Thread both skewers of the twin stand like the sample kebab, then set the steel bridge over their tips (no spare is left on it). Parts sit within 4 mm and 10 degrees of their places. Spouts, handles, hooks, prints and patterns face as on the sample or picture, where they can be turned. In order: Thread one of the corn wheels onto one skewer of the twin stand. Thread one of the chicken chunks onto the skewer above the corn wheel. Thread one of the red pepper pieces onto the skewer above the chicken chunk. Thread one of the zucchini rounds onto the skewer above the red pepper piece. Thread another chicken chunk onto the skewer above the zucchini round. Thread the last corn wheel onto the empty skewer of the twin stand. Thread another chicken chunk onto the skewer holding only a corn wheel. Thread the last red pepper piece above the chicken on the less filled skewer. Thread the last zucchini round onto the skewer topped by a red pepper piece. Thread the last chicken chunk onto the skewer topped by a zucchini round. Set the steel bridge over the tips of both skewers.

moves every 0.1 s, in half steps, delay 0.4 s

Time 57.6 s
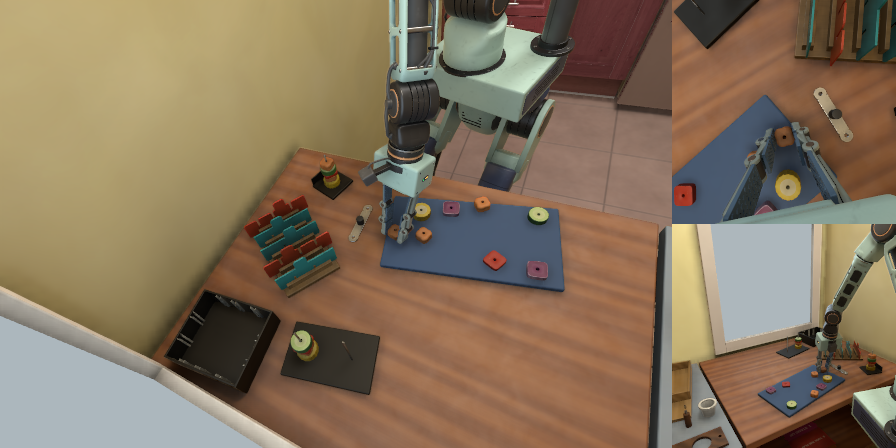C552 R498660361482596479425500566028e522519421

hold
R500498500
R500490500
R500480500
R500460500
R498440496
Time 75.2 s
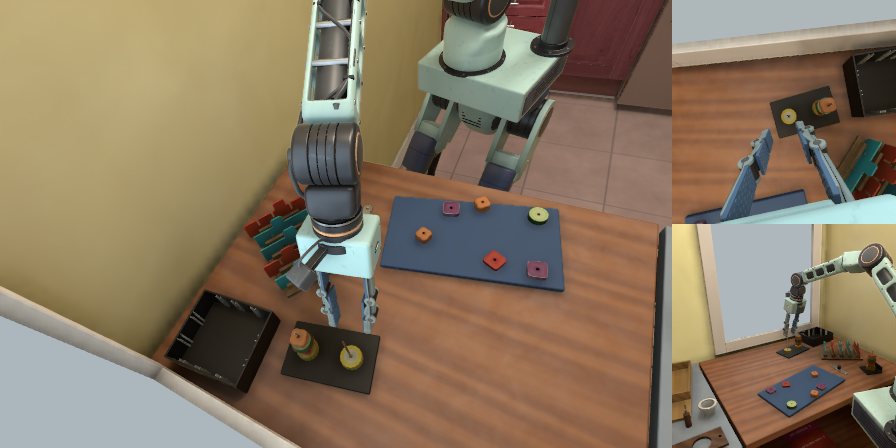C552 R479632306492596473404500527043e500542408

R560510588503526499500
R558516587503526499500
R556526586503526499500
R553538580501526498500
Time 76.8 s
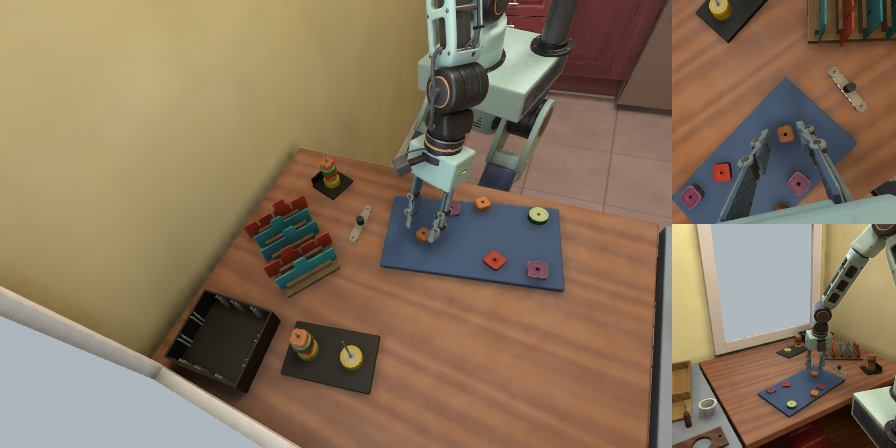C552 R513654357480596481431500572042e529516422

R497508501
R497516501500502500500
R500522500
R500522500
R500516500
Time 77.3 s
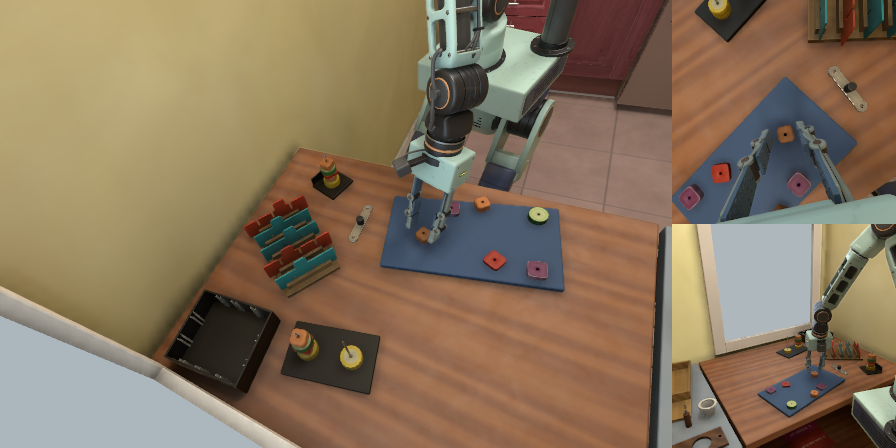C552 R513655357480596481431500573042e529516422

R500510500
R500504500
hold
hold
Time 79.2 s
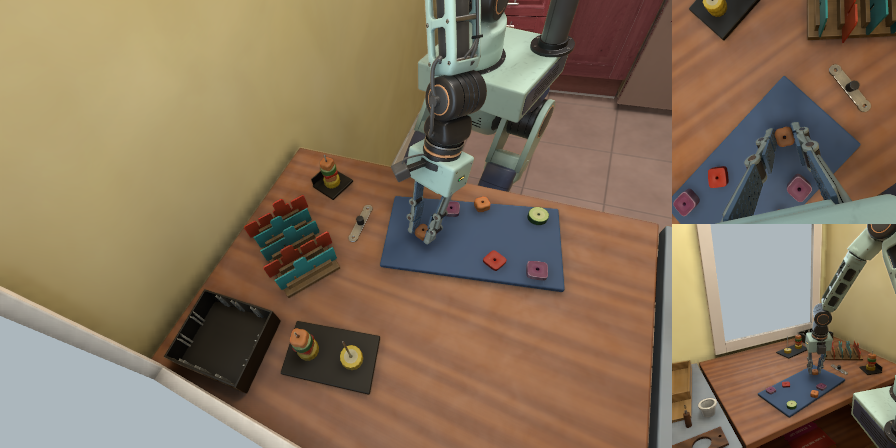C552 R512656357480596481432500573028e529517421

R449454424500474500500
R447468420500474500500e440532478
R445476415498472499500e434542469
R444486417497474501500e439548465
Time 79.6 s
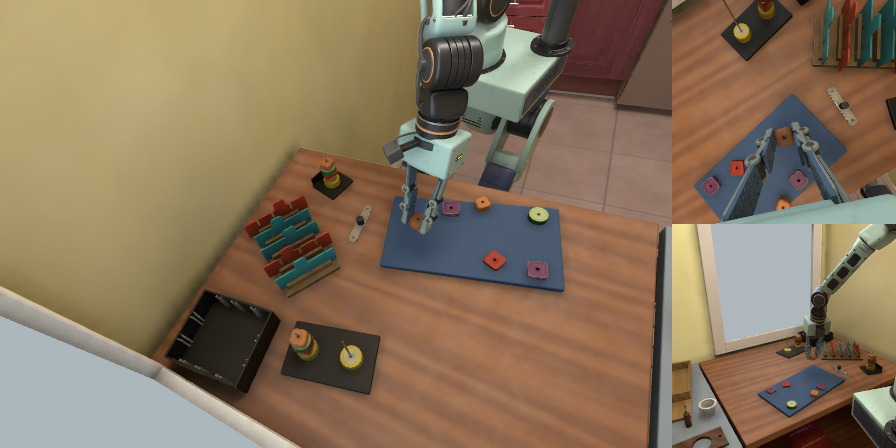C552 R508639351481596480426500567028e528513430

R444490417499474502500
R443494415499474502500
R443498415497474501500
R448500419497476501500
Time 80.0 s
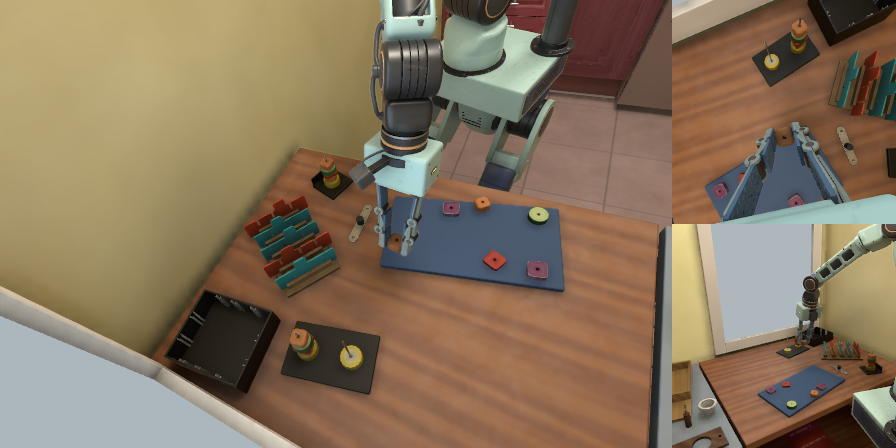C552 R497631333487596477414500550028e516520425

R452500424497482501500
R458500432497488501500
R465498447
R472498458498500503500
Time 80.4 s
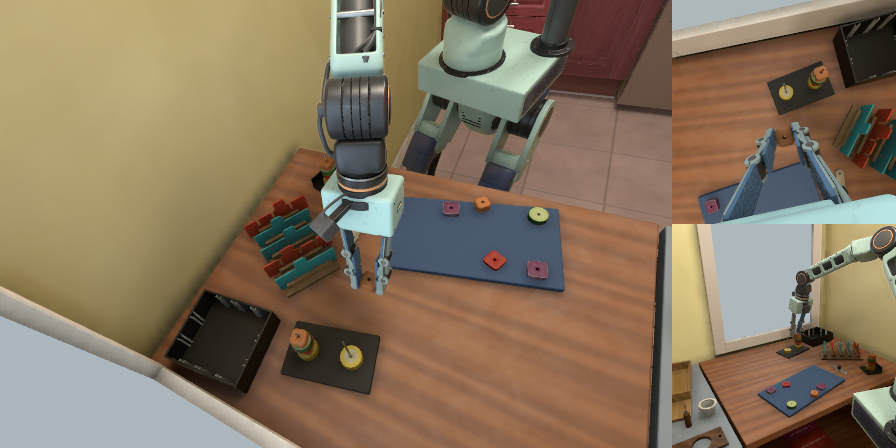C552 R485629315492596475405500532028e504534415

R482498472
R489500484
R494500494
R498500499
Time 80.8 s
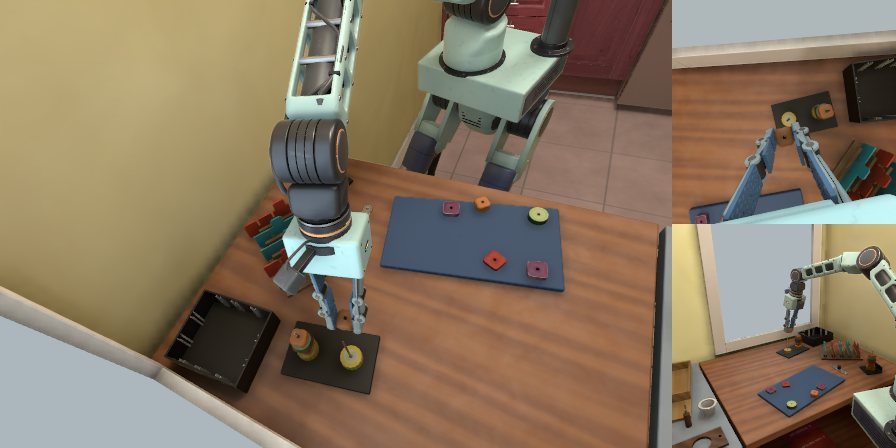C552 R475629301495596474403501523028e499548404

hold
hold
hold
R500508500
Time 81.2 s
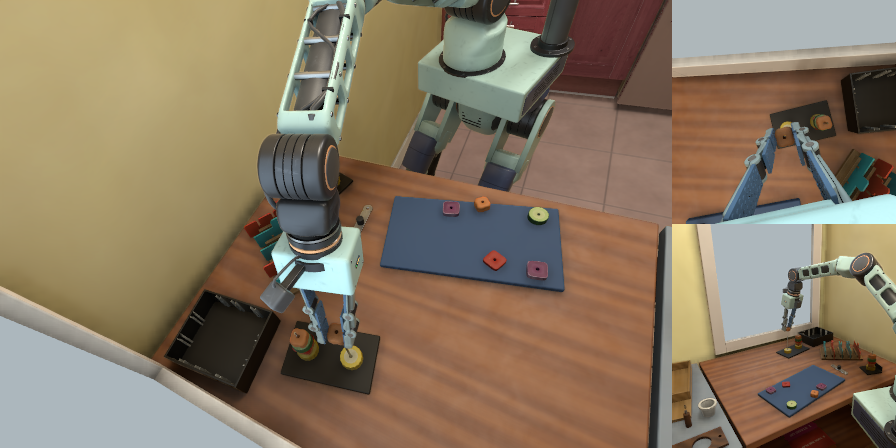C552 R473629297494596474403500523028e500552400

R502518501
R502528501
R502532501
R502526501
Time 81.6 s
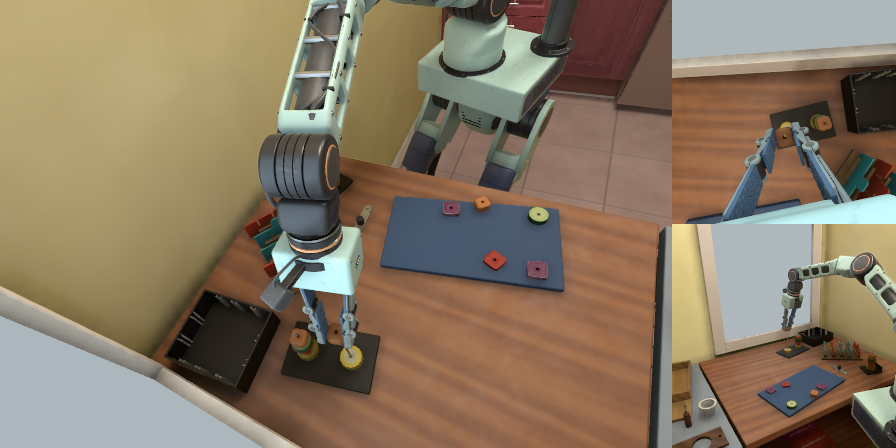C552 R472629297493596473403500523028e500552400

R502520501
R499520502
R499526502
R500538500e488518500
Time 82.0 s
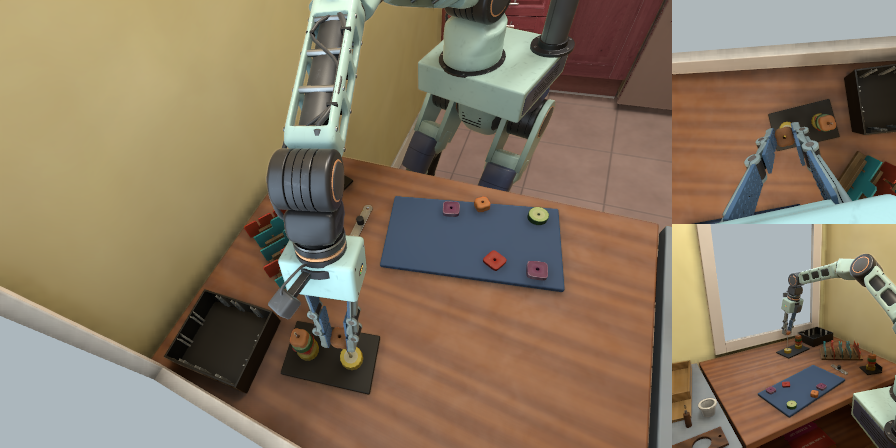C552 R473635297493596473403500523028e499553400

R499554502e486524496
R499566502
R502564501
R502556501
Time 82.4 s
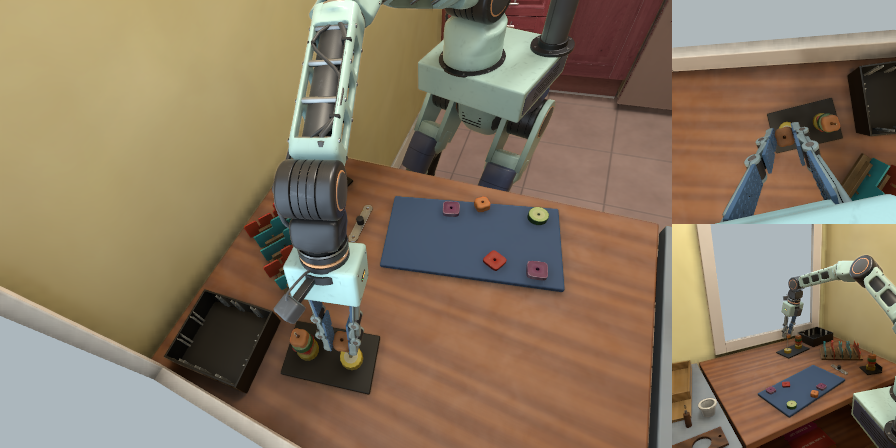C552 R473640297493596473403500523028e499554399

R501546503
R501534503
R501522503
R500514500
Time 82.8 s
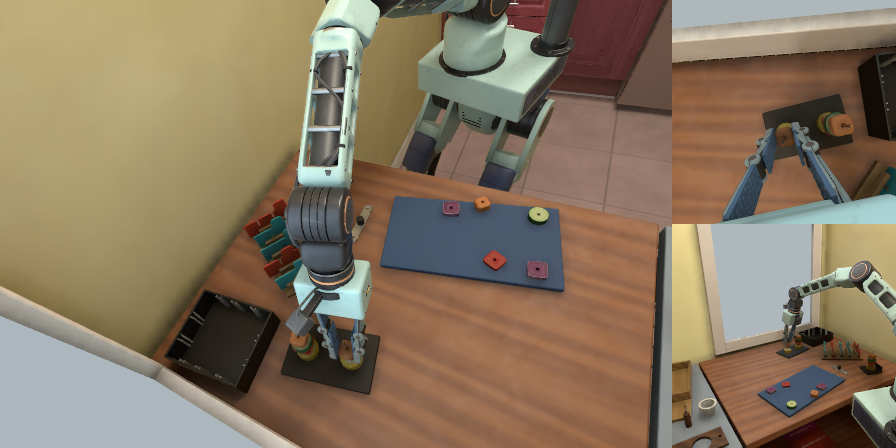C552 R473651297493596473403500523028e497559398

hold
hold
R499504502
R500500500501500498511
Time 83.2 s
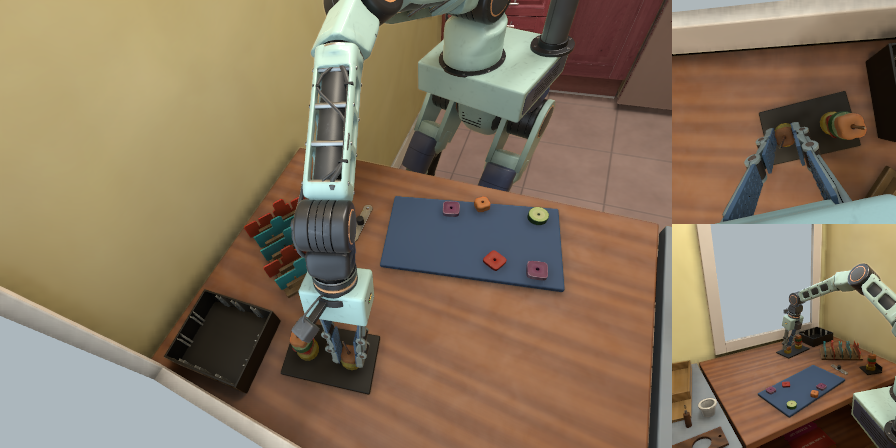C552 R473657297493596473403500523028e496561397

hold
R500498500500500500500
hold
hold
hold
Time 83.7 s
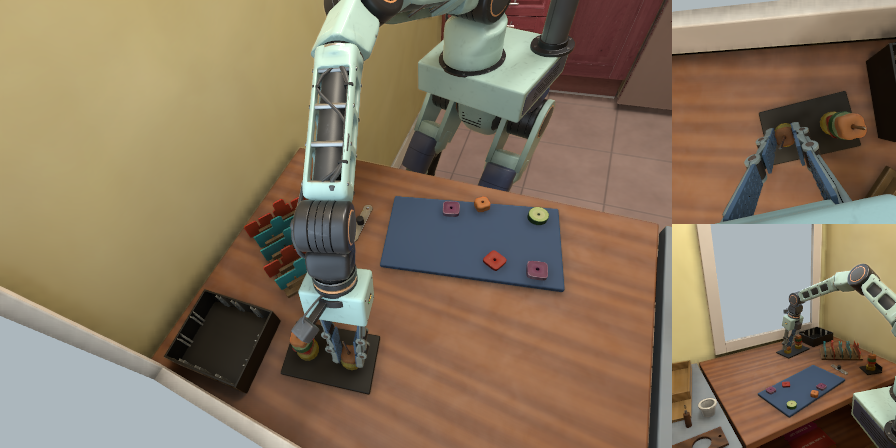C552 R473657297494596473403500523029e496562397

R500490500
R500476500
R500454500
R500434500
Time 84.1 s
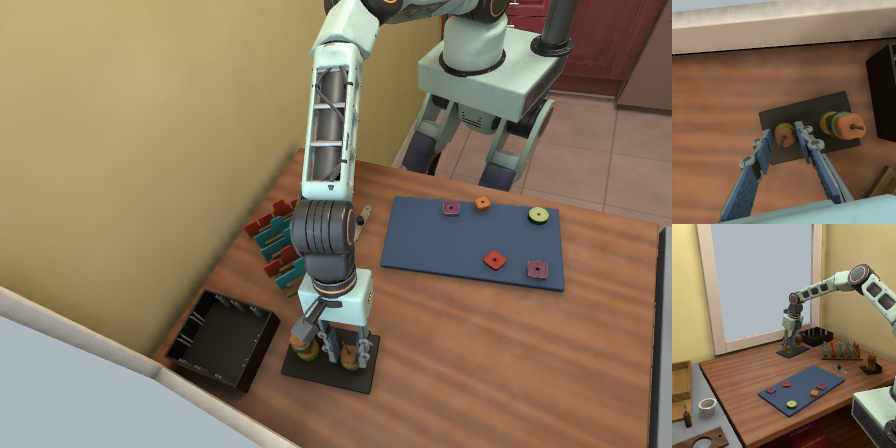C552 R473656297494596473403500523039e496562397

R500418500
R500412500
R505420503
R518432509500500500508e508468517
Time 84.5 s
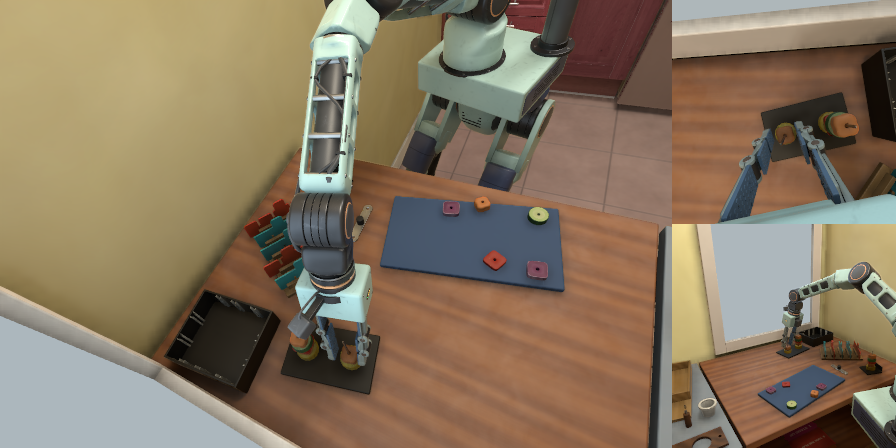C552 R473651297494596473403500523039e497559398

R541448524500504500500
R565460539502508501500
R586472548500516500500
R591484554501522498500
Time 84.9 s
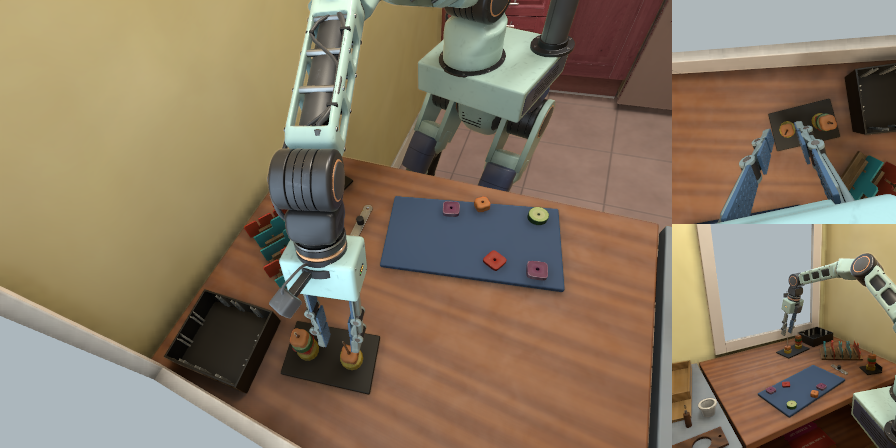C552 R473633298494596473403500523039e500552400

R592494557501526498500
R595498556503526499500
R597502556503526499500e556448527
R594506553501528498500e554458523
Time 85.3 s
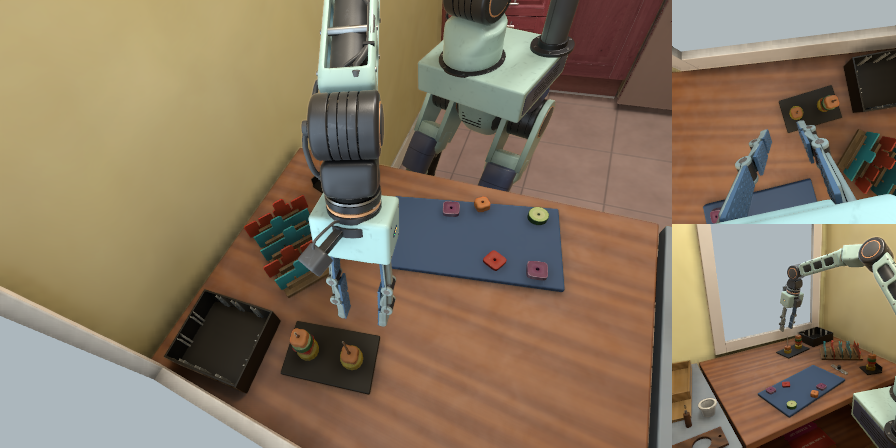C552 R487624305491596473405500530047e505537409

R591512554501528498500
R591518554503526499500
R591528551503526499500
R586540551501526498500
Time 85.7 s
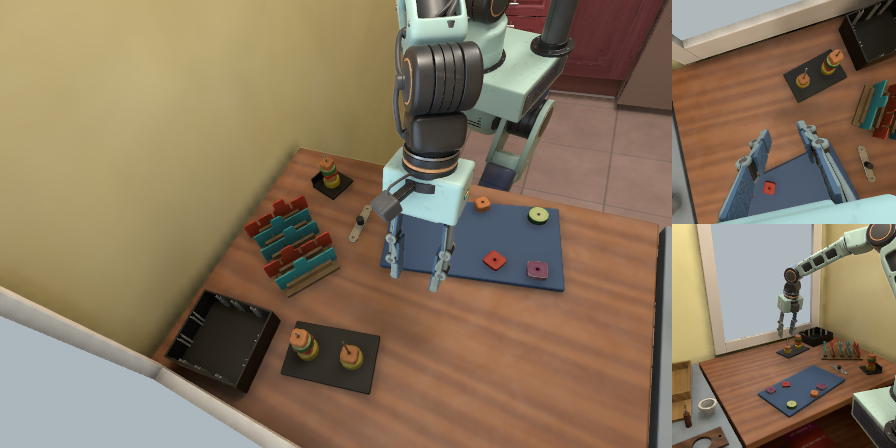C552 R507623317486596475412500548047e518523416

R580556546500526500500
R568568542502526501500
R550576530503520499500
R531576518501512498500e504524457
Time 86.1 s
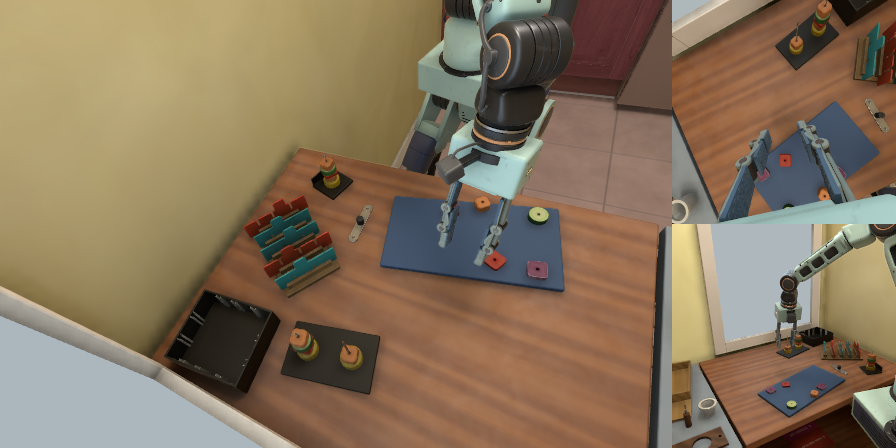C552 R527627329482596479424500565047e531517420

R515566510499506497500
R507552504
R502536501500502500500
R502522501
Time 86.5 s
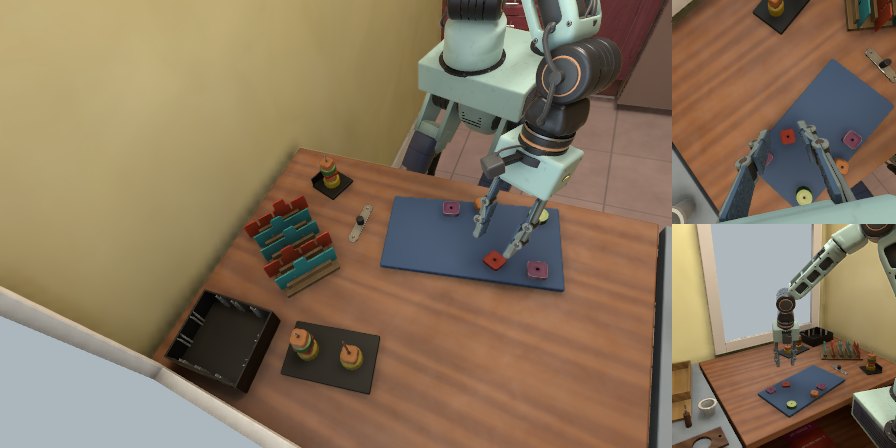C552 R542641338478596483436499577047e539517414

R500510500
hold
R500500500
hold
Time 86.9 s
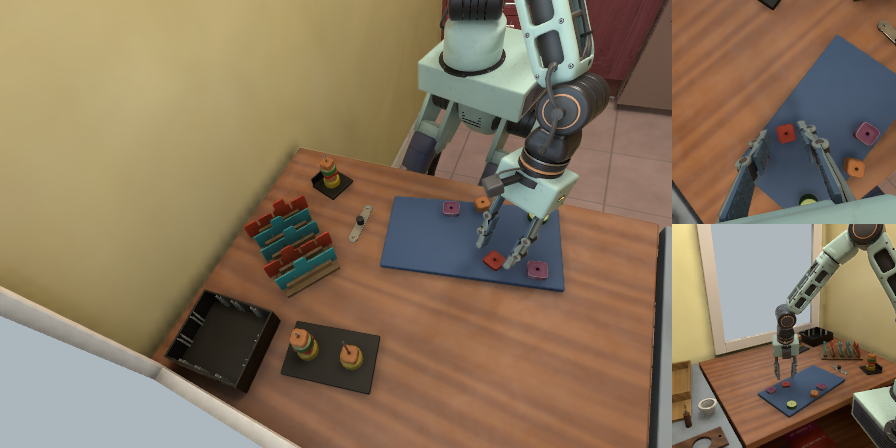C552 R544653339478596483439500579047e539522407

hold
R500508500
R499518502
R499522502
R497522501
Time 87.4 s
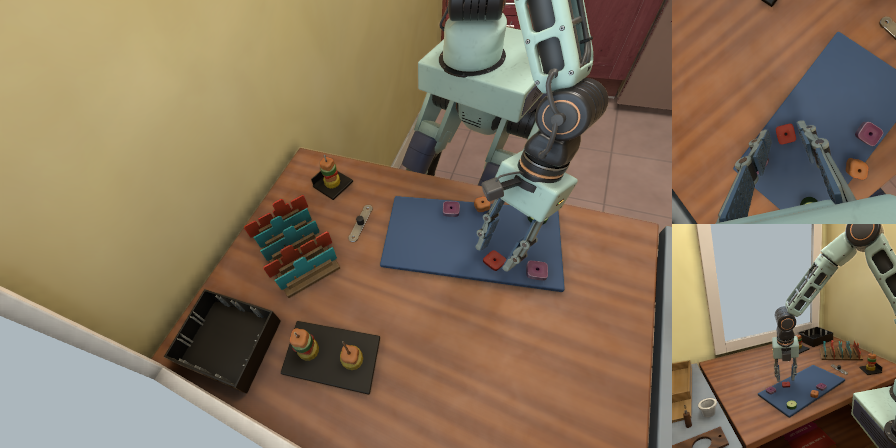C552 R544655339478596483439500579047e540522406

R500518500
R500512500
R500504500
hold
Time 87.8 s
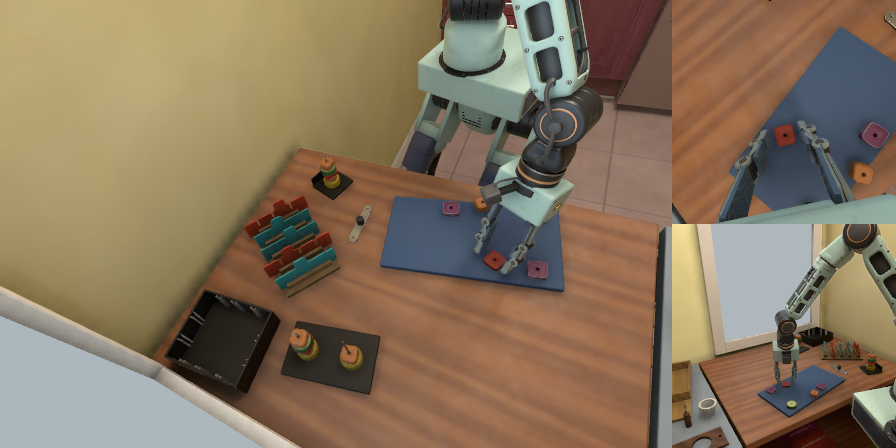C552 R544658339478596483439500579047e540524404

hold
R500500500500500500482
hold
hold
hold
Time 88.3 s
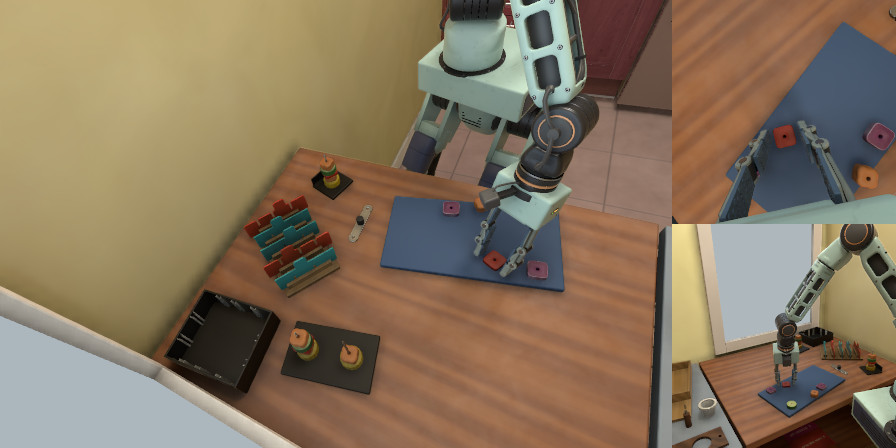C552 R544660339478596483439500579047e540525403

hold
hold
R500492500
R500480500
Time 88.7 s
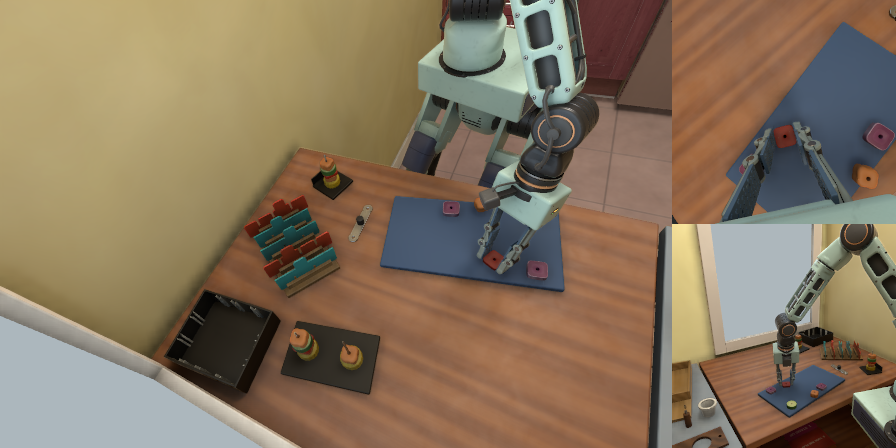C552 R544660339478596483439500579031e540525403

R498460499
R497444498
R485424490500494500500
R471418482500488500500
R450422470500480500500
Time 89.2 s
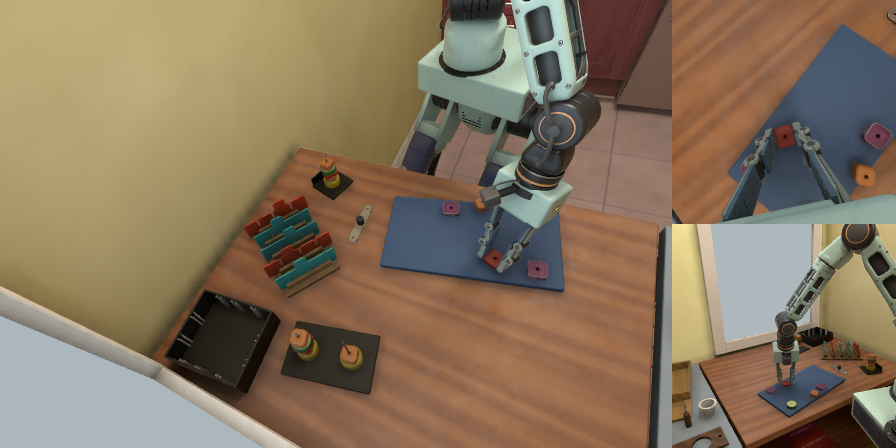C552 R544658339478596483439500579031e540524404

R435436461501476498500e457494527
R425452454501474498500e449506512
R417466451500474500500e448514502
R415476450499474502500e447522494
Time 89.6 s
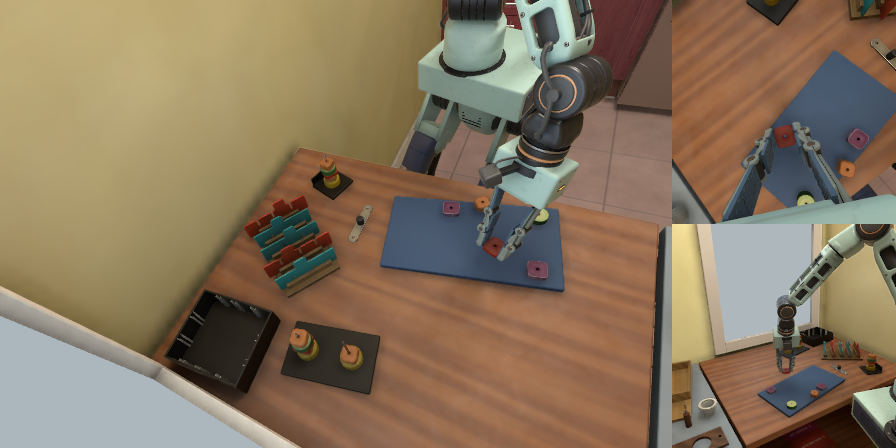C552 R541643337479596482436500577031e538518414

R413482446499472502500
R410490447500472500500
R412494448498474499500
R415498448497474501500
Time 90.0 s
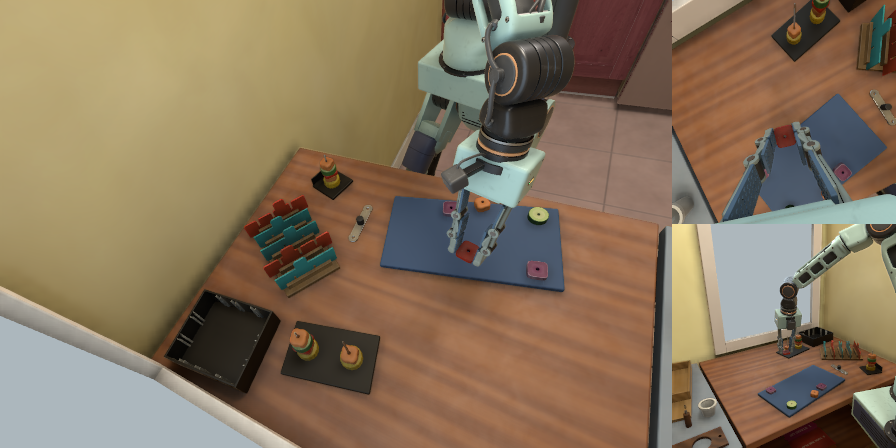C552 R525631328483596479422500563031e528519417

R413500446499472502500
R413500446499474502500
R415500450497476501500
R424500456497482501500
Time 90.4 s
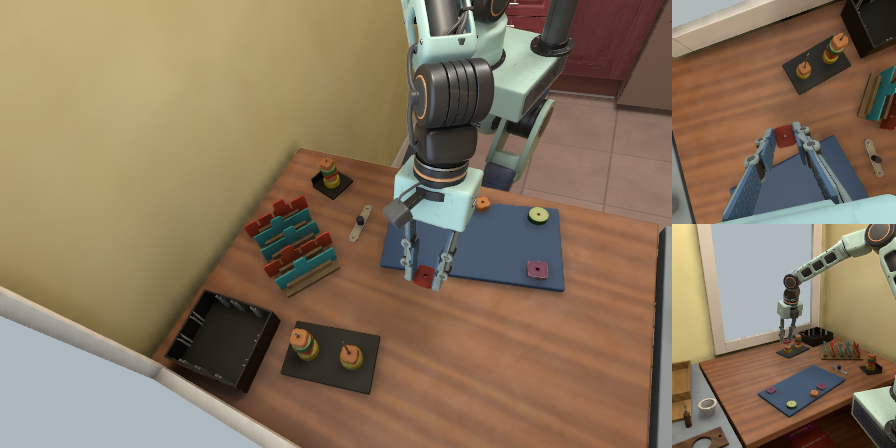C552 R506629316488596476411500546031e515527414

R432500458499490502500
R448500466499496502500
R459500476
R472500484
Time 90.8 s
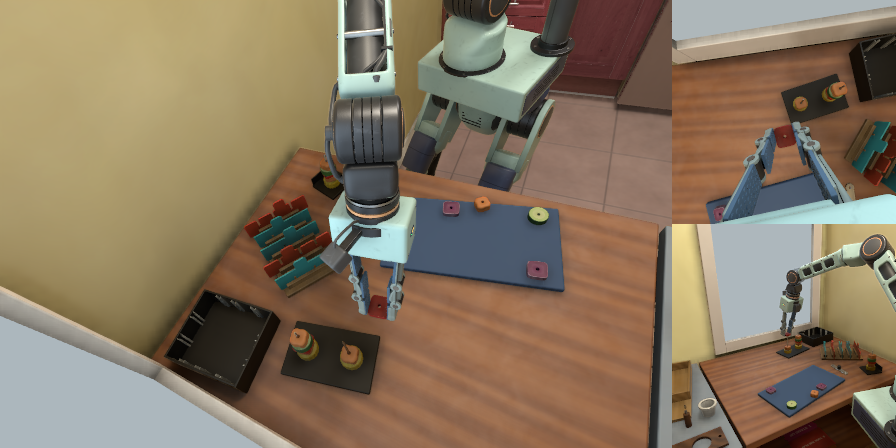C552 R487628305493596474404500528031e504539408

R483500489
hold
hold
hold
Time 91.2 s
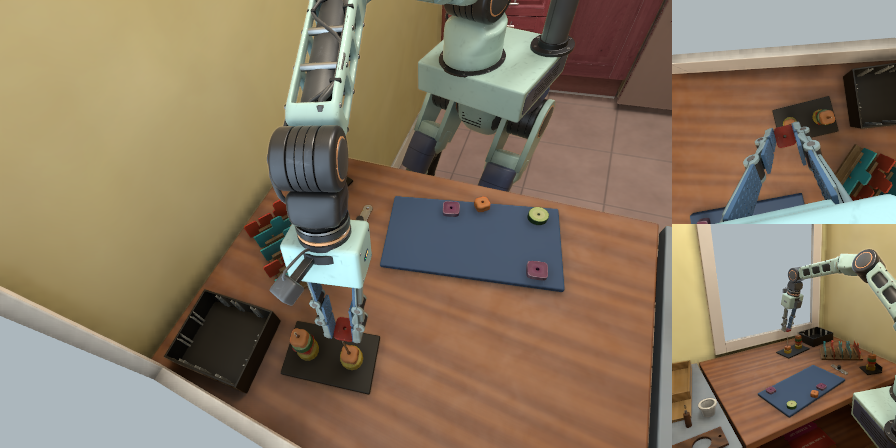C552 R475628298494596474403500523031e500550401

hold
hold
R502510501
R503520502e491508503
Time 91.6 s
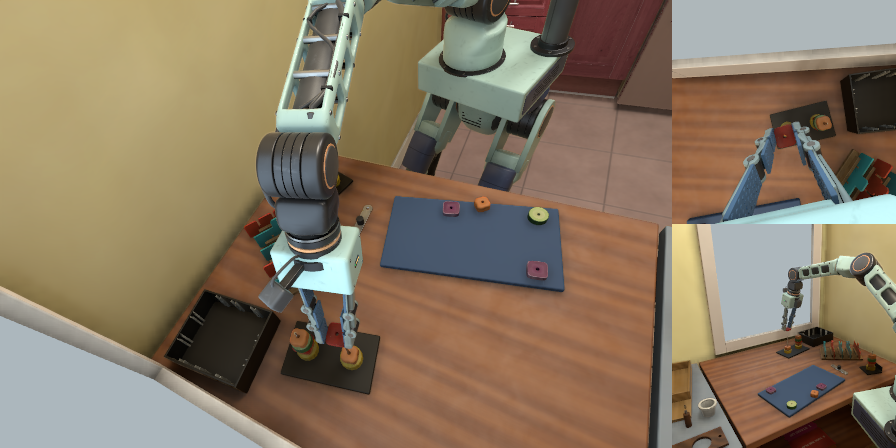C552 R472629297494596473403500523031e500552400

R503530502
R502534501
R502528501
R501522503
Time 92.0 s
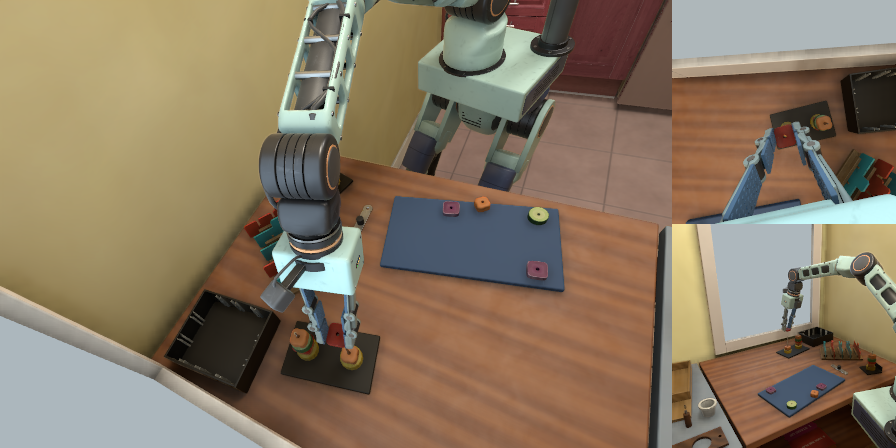C552 R473630297493596473403500523031e500552400

R500522500
R500528500
R500542500
R501558503
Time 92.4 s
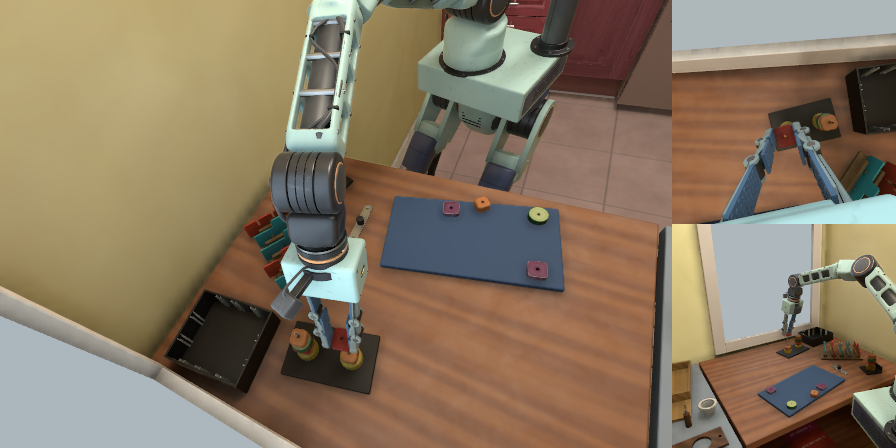C552 R473636297493596473403500523031e498554400

R502564501
R502554501
R502540501
R501528503
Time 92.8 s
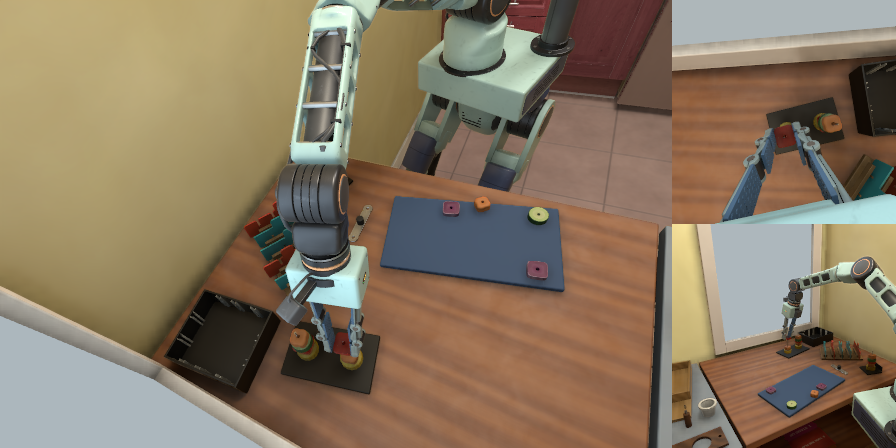C552 R473642297493596473403500524030e498555400

R501518503
hold
hold
R502504501
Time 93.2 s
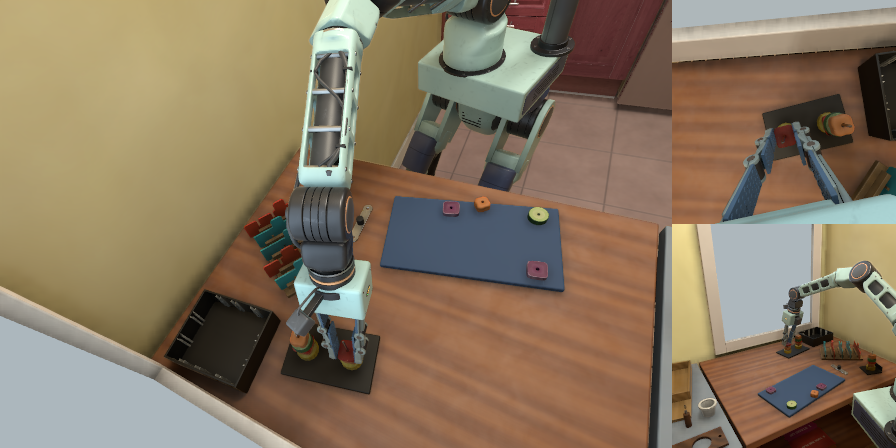C552 R473651297493596473403500523030e497559398

R502500501501500498510
R502498501
hold
hold
hold
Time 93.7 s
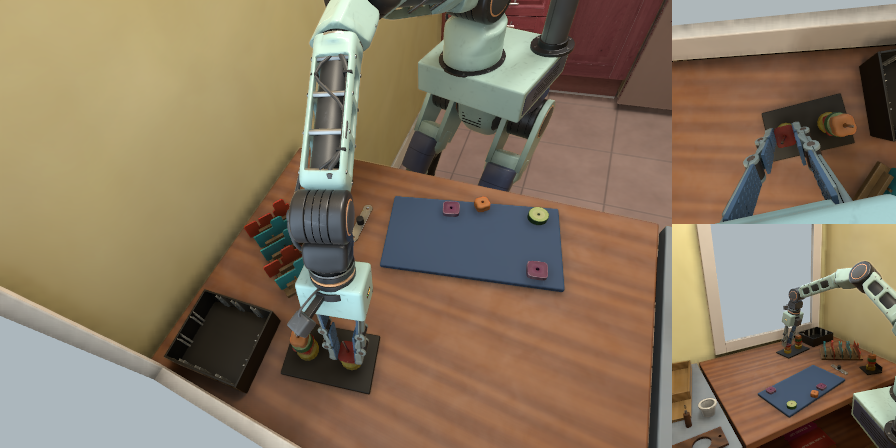C552 R473651297493596473403500523030e496559398

hold
R500490500
R500478500
R500456500
R500440500
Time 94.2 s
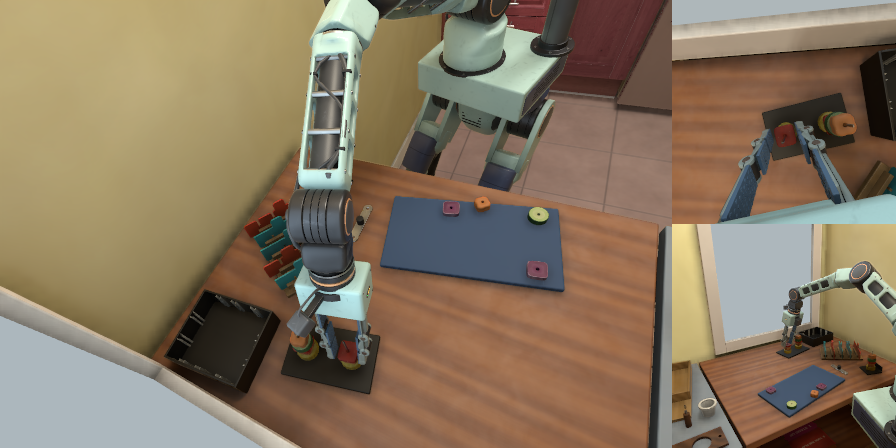C552 R473651297494596473403500523041e496559398

R498426499
R502424501
R513432509e506468516
R530442519502500501510e507458526
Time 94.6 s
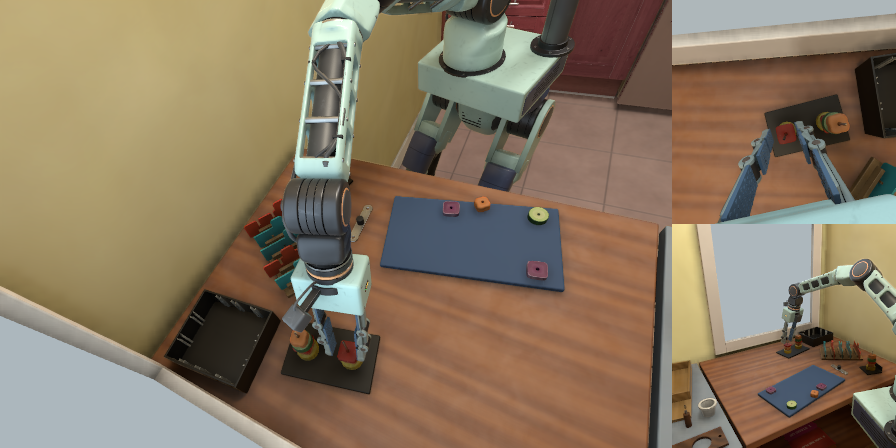C552 R473645297494596473403500523041e497557399

R553458536e515440540
R573468549
R583480556
R586490558
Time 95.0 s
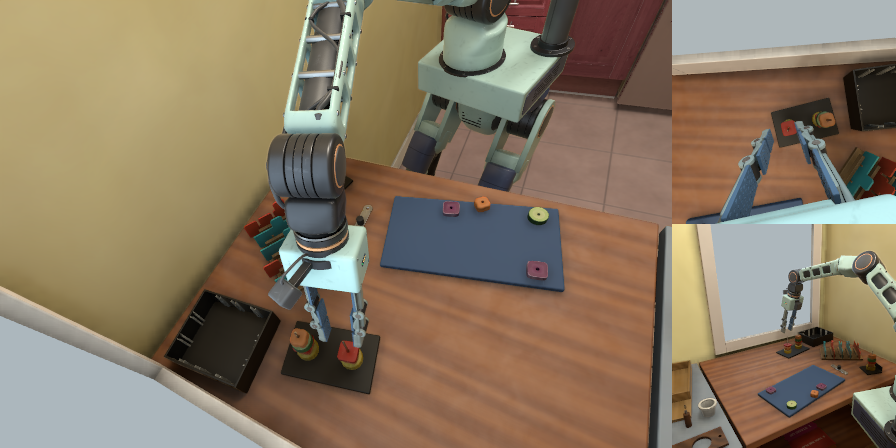C552 R475629299494596473403500524041e499551402

R588496559
R586498558
R588500559
R589500557501500498500e539458539
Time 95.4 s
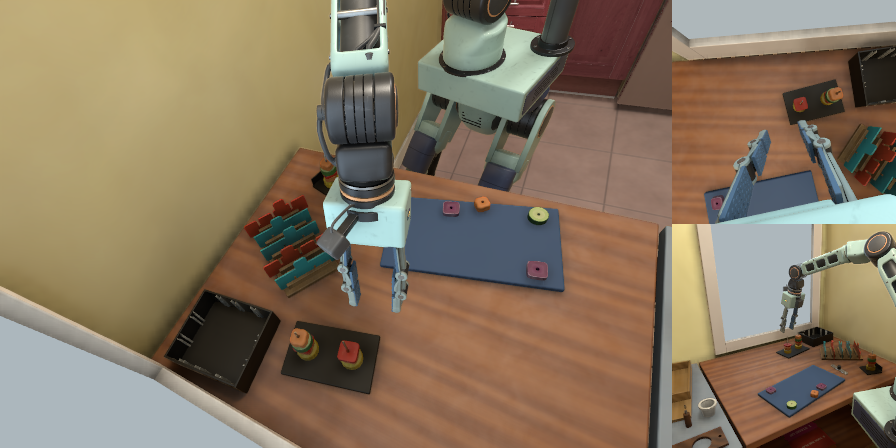C552 R491623309493596473403499523051e504536412

R588500559
R586500558
R587500556
R591502558
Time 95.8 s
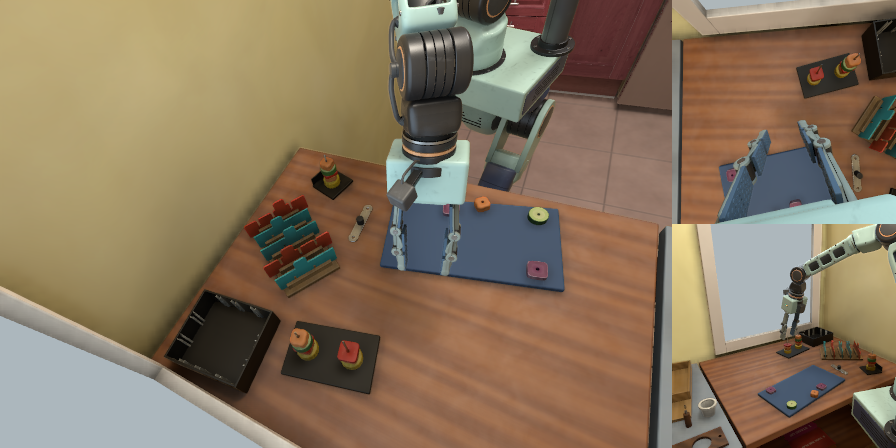C552 R510623322493596473403499523051e514523421

R588504559
R585508557
R585514557501502498500
R586520558
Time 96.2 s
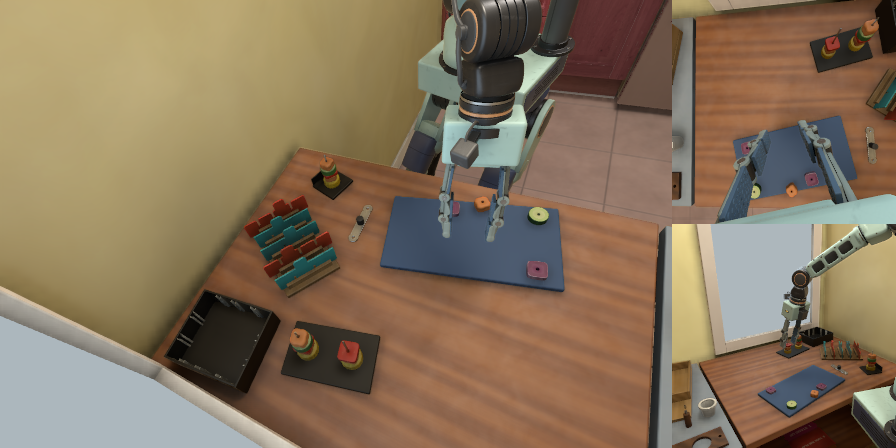C552 R530623335493596473403499524051e525514430

R581530555
R581542552
R571558545
R558570540503500499500
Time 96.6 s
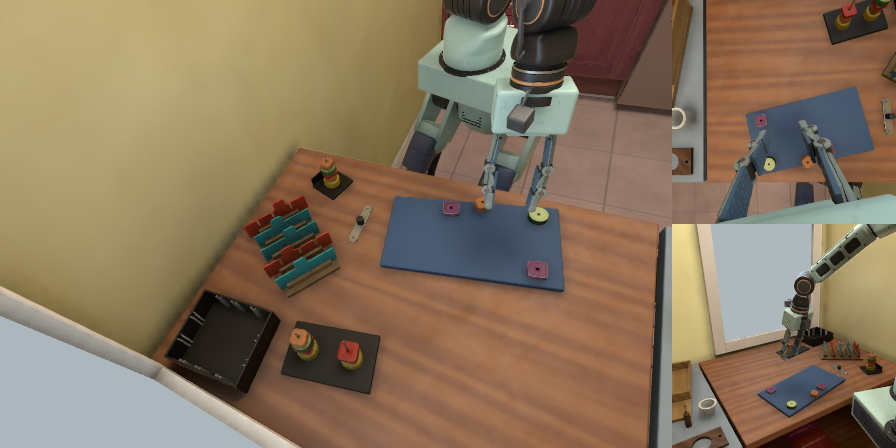C552 R549625348493596472403500524051e538508437

R543576530e491520440
R529574518e493524434
R513562509
R504548505
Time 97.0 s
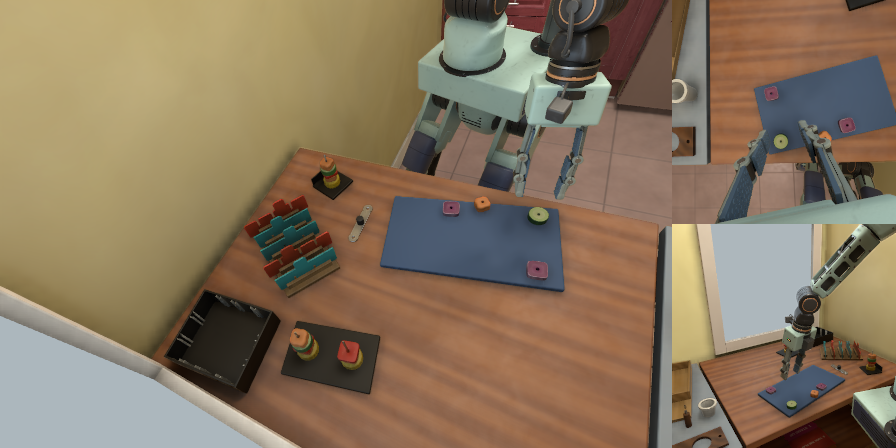C552 R565636359493596473403500524051e545507437

R501534503
R500520500
R500508500
R500502500
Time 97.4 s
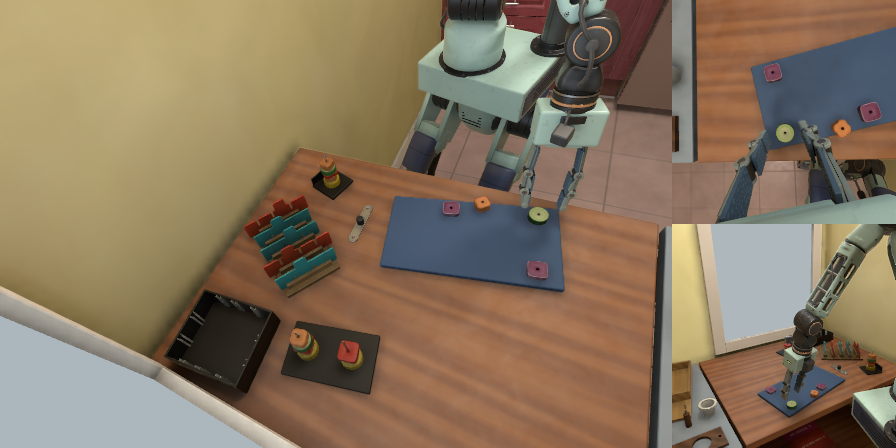C552 R571651362493596473403500524051e545512424

hold
hold
hold
R501508498
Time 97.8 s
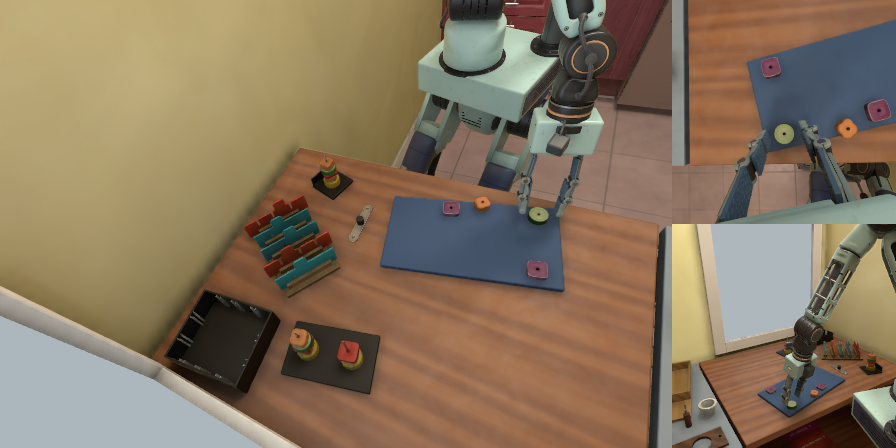C552 R571655362493596473403500524051e546514419

R499516497
R499520497
R500522500
R500516500
R500512500
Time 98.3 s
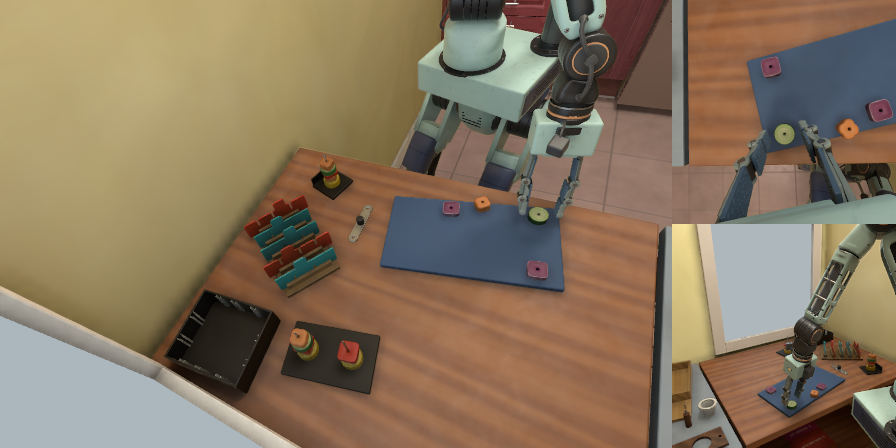C552 R571656362493596473403500524051e546514418

hold
hold
hold
R500500500500500500482
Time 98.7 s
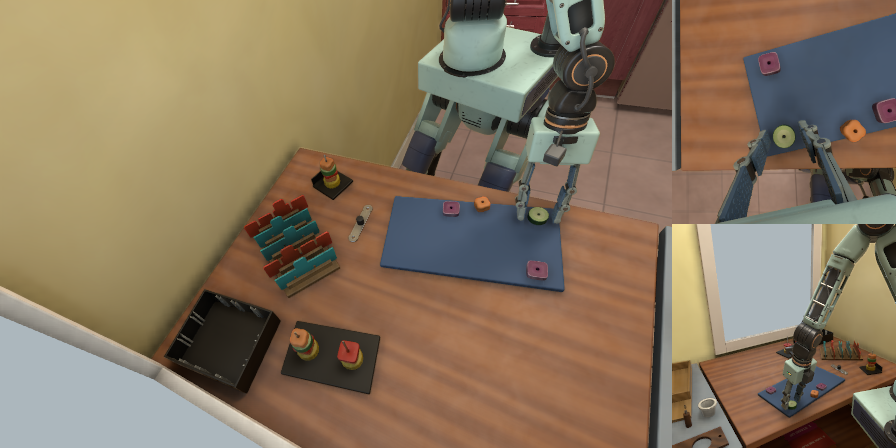C552 R571660362493596473403500524051e547516414

hold
hold
hold
hold
hold
